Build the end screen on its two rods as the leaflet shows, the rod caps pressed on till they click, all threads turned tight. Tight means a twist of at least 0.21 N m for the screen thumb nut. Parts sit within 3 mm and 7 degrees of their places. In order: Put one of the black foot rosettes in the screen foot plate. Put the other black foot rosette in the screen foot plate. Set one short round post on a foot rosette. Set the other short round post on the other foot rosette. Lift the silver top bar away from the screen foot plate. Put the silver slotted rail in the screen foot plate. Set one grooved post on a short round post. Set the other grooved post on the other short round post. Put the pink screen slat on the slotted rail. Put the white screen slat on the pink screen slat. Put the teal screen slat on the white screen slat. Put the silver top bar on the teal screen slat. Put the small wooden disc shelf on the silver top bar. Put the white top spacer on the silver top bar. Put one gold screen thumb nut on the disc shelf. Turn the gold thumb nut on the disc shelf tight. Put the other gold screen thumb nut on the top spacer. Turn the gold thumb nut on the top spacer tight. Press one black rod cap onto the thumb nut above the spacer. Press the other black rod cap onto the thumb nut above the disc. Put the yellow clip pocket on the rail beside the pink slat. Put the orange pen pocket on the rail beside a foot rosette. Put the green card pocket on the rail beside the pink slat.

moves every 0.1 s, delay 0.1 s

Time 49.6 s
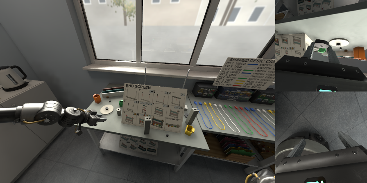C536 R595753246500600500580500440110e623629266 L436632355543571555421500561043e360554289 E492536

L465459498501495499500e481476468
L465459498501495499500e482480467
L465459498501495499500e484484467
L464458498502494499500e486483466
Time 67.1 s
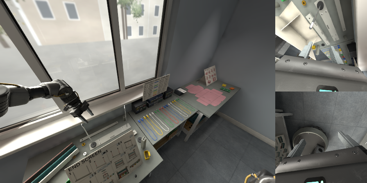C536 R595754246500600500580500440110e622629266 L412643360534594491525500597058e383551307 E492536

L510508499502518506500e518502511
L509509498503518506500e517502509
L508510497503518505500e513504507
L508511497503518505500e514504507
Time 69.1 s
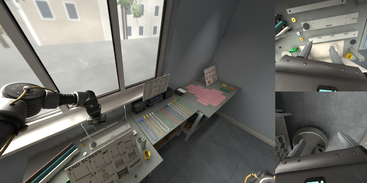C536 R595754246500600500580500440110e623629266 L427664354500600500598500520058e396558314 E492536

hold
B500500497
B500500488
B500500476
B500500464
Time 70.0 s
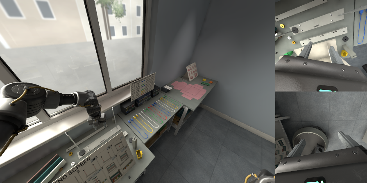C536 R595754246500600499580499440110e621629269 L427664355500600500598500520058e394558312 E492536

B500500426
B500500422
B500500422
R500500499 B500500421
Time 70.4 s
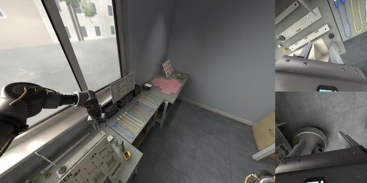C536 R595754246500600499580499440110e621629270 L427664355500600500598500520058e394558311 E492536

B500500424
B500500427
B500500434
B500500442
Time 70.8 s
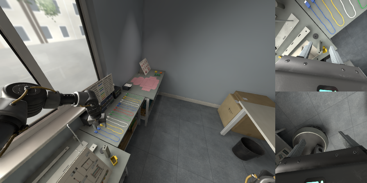C536 R595754246500600500580500440110e621629269 L427664355500600500598500520058e394558312 E492536

R500500501 B500500450
B500500459
L499500499 B500500470
L498500499 B500500482
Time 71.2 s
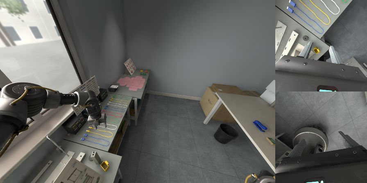C536 R595754246500600500580500440110e622629267 L427664355500600500598500520058e396558313 E492536

R499499500
R499499501 L498500500
hold
R500500500
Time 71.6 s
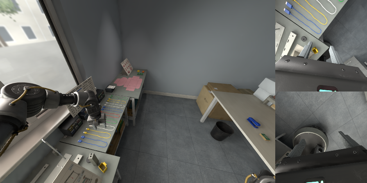C536 R595754246500600500580500440110e623629266 L427664355500600500598500520058e397558315 E492536

hold
hold
hold
hold
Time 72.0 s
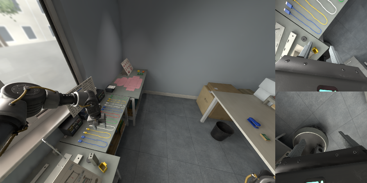C536 R595754246500600500580500440110e622629266 L427664355500600500598500520058e396558315 E492536

L495503498501502500500
L489507495503504500500
Re500500500 L481513491505506501500e475510489
L475517488508509501500e464520483
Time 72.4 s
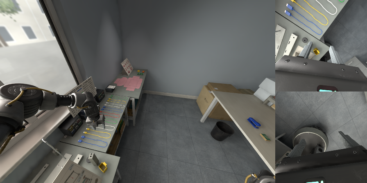C536 R595754246500600500580500440110e622629266 L424666353500600503599500516058e394559313 E492536

L470520486510512501500e458521476
L467522485511513500500e458518473
L468522484512514500500e459516470
L471523483512514500500e457521464
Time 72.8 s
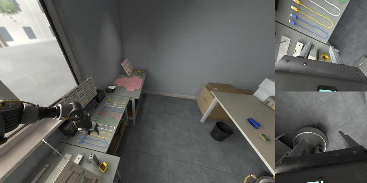C536 R595755246500600500580499440110e622629266 L411675348500599517600500499058e378567305 E492536

L474521484512514499500e460523461
L475521485512514498500e462523457
L476522483512514497500e465526453
L477523482512514496500e470523454
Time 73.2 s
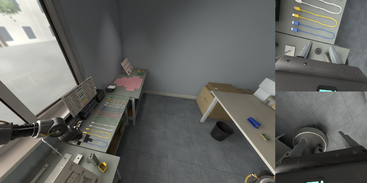C536 R595754246500600500580500440110e623629266 L400683341507594533598500478058e361575289 E492536

L480523481512514496500
L483524480511515495500e482520461
L485525478511515495500e486523462
L486526476511514494500e490523465
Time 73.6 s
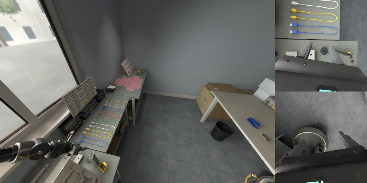C536 R595754246500600500580500440110e623629266 L391695332523586546590500456058e350587268 E492536

L491528473511514494500e496524473
L497528472511514493500e501525481
L505528473509513493500
L511526478508511494500
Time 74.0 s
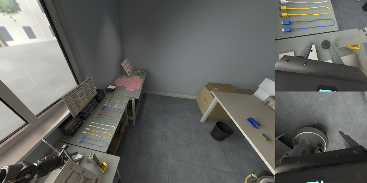C536 R595754246500600500580500440110e623629266 L389706320540576552579500439058e350597259 E492536

L513521487506508496500
L510515495503505497500
L506507501
hold
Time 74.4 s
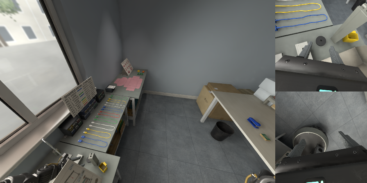C536 R595754246500600500580500440110e623629266 L393713317548571552574500433058e352604258 E492536

hold
hold
E507502
E528509
E559520
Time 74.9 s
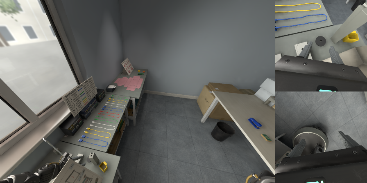C536 R595754245500600500579500438110e623629264 L394713319548571551573499432058e353604261 E493536

E593531
E621540
E638546
E643548
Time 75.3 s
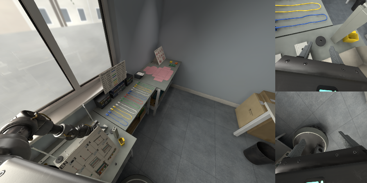C544 R593751206500600499549500413110e627626213 L437710352564571528541499409058e376602314 E515543

E635545
E616539
E587529
hold
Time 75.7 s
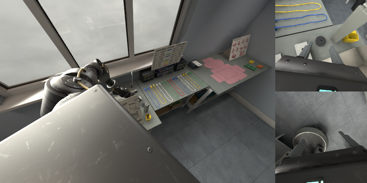C555 R565748159500600500494500400110e597623147 L511707366570571490486499401058e440598367 E548554

hold
hold
hold
hold
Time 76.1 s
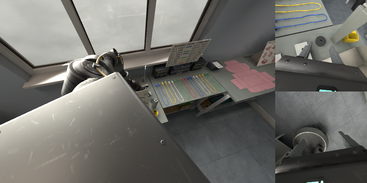C557 R555747152500600500482500402110e586622136 L527706364568571481474499404058e457598373 E555557

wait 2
L503504499
L507508498
L513514496
L518518496501500499500
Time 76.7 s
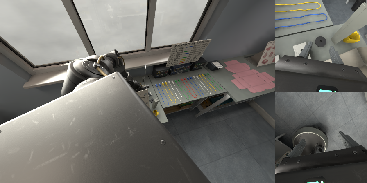C557 R555747152500600500482500402110e586622136 L529708364568571481474499404058e458599373 E555557

L519518495
L516516496
L512513496
L508509497
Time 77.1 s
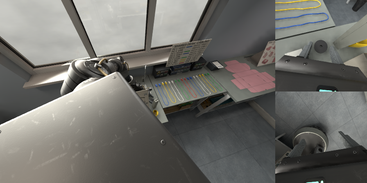C557 R555747152500600500482500402110e585622136 L536716362568571481473500404058e465607368 E555557

L505504499
hold
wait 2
L499500500500500500460
L500500500500500500460
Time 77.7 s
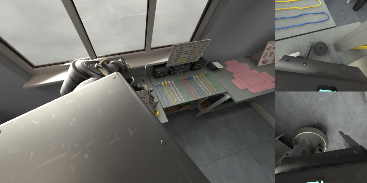C557 R555747152500600500482500402110e586622136 L538718361568571482474500404058e467610366 E555557

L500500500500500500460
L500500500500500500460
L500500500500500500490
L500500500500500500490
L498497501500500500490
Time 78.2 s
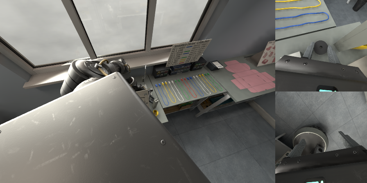C557 R555747152500600500482500402110e586622136 L538718361568571482474500404043e467610366 E555557

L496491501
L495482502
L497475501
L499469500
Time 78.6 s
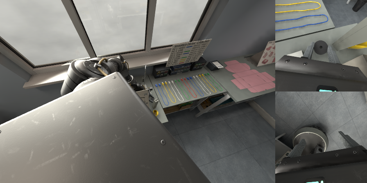C557 R555747152500600500482500402110e586622136 L536711362568571482474500404044e464603370 E555557

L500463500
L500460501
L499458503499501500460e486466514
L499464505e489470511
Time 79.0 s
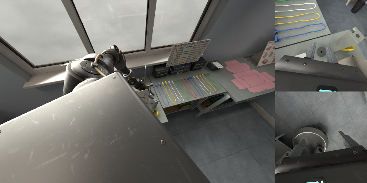C557 R555747152500600500482500402110e586622136 L536697362568571482474501404033e459594375 E555557

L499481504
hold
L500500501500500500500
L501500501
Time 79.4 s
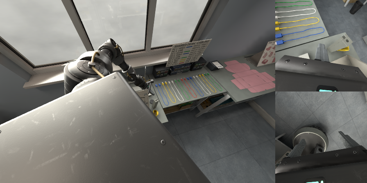C557 R555747152500600500482500402110e585622136 L536690363568571481473500404000e456586378 E555557

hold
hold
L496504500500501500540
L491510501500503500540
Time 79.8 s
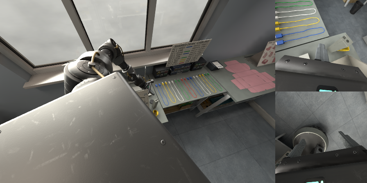C557 R555747152500600500482500402110e585622136 L536690363568571481473500404000e456586378 E555557

L484517501500506500540
L479524501500508500540e495516493
L477528501500509500540
L480528500500509500540
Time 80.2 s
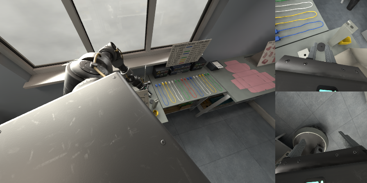C557 R555747152500600500482500402110e586622136 L528700364566571474463500407041e455593376 E555557

L490522498500507500527
L499515496500505500500
L503507497
hold
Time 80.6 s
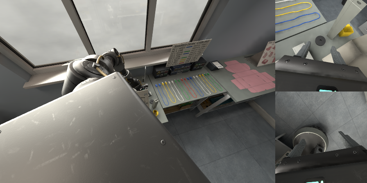C557 R555747152500600500482499402110e585622136 L525707363564570468455500410068e458597373 E555557

hold
hold
hold
L503504499
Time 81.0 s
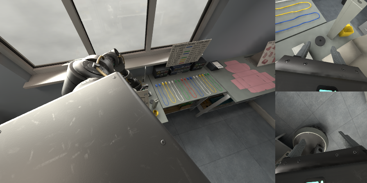C557 R555747152500600500482500402110e586622136 L526707363563571468456500410068e459598373 E555557

L507508497
L512514495
L516517493
L517518492
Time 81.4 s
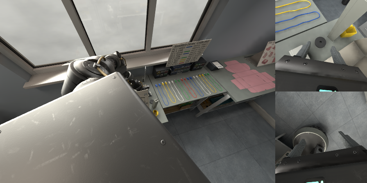C557 R555747152500600500482500402110e586622136 L529711361563571468455500410068e461601372 E555557

L516517493
L512513495
L507509496
L504504498
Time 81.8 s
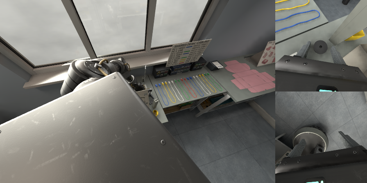C557 R555747152500600500482500402110e585622136 L535717359563571468455500410068e467609367 E555557

hold
hold
L500500500500500501460
L500500500500500501460
L500500500500500500460
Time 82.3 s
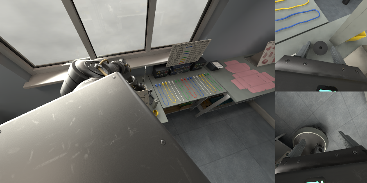C557 R555747152500600500482500402110e585622136 L536718358563571468456500410068e469610366 E555557

L500500500500500500460
L500500500500500500460
L500500500500500500490
L500499500500500500490
L498493501500500500490
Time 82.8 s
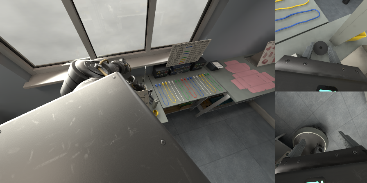C557 R555747152500600500482500402110e585622136 L536718358563571468456500410046e469609366 E555557

L495486504500499500500
L492475509500495499500
L491465513500491499500
L491455519500486499500
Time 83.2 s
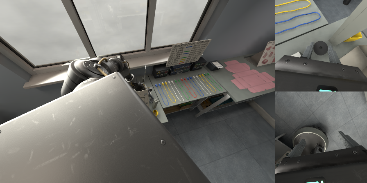C557 R555747152500600500482499402110e585622136 L534713360564571471458500409046e464604370 E555557

L492451522499484499500
L493449523499482499500
L493449522500481499500
L494450521500481498500e468467505
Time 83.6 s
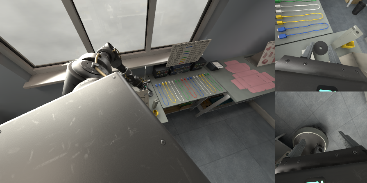C557 R555747152500600500482499402110e585622136 L530690370570570488484500401046e446585377 E555557

L494452520500481498500e471470502
L494453519500481498500e473472500
L494453518500481499500e473474498
L494453518500481499500
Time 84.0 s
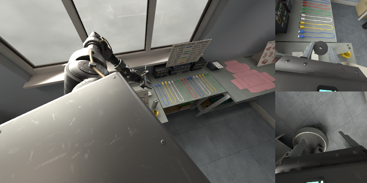C557 R555747152500600500482500402110e585622136 L528672377573568506508500400046e437576378 E555557

L494453518500481498500
L493452518501481498500
L493452519501481499500
L492450523501481499500
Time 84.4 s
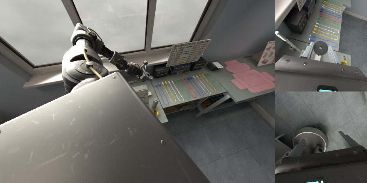C557 R555747152500600500482500402110e586622136 L525651385569567527536500407046e426566376 E555557

L490453527501481499500
L486462533501482499500
L484473537500484499500
L486492531500488499500
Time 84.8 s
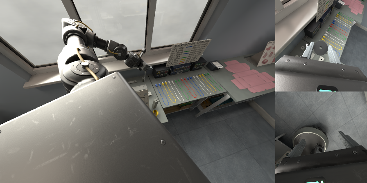C557 R555747152500600500482500402110e586622136 L520631399559565548562500422046e418559373 E555557

L490507523501492500500
L495513512501496500500
L499512504500498500500
L500509500
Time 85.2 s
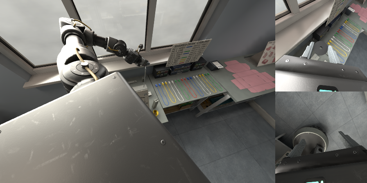C557 R555747151500600500482499402110e586622136 L516632406554565553570500428046e419559372 E555557

L500508499
hold
L500502499
hold
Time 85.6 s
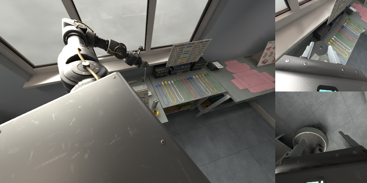C557 R555747152500600500482500402110e586622136 L516635407554565554570500429046e420560373 E555557

hold
L500503500
L500505500
L500507500
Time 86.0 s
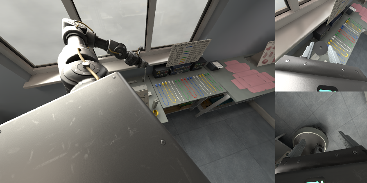C557 R555747152500600500482500402110e586622136 L516636407554565554570500429046e420561373 E555557

L500507500
L500507500
L500508499
L499511499
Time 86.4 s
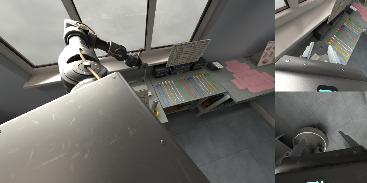C557 R555747152500600500482500402110e586622136 L516639407554565554570500429046e421562374 E555557

L499513499
L499513499
L499511499
L499508499
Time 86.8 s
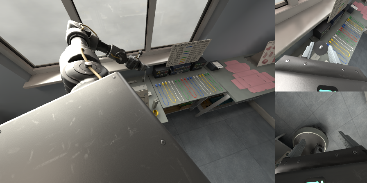C557 R555747151500600500482499402110e585622136 L516644406554565554570500429046e423564374 E555557

L499507499
hold
hold
hold
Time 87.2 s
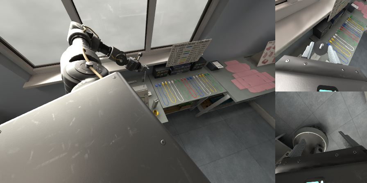C557 R555747152500600500482499402110e585622136 L516647406554565554570500429046e424565375 E555557

L500505499499500502500
L500510500497500503500
L500515500496500504500e510499505
L500518500496500504500
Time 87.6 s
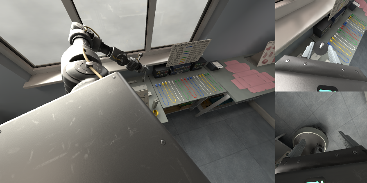C557 R555747152500600500482500402110e586622136 L516650407552567552570500429046e427565376 E555557

L500525500497500503500
L499533500
L500539500
L500545500
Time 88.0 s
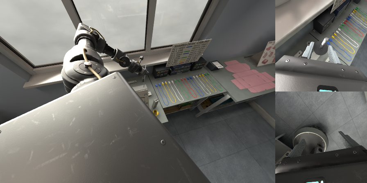C557 R555747152500600500482500402110e585622136 L516660407550571550570500429046e431568377 E555557

L500548500
L500548500
L500546500
L499546500
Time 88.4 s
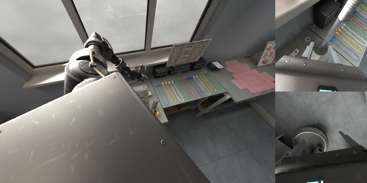C557 R555747152500600500482499402110e586622136 L516679407550571549570500429046e440580378 E555557

L499547499e525532493
L499547499
L500545500
L500541500
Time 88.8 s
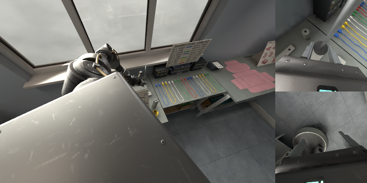C557 R555747152500600500482500402110e586622136 L516700407550571549570500429046e451594374 E555557

L500531500
L499522499
L499514500
L500510500
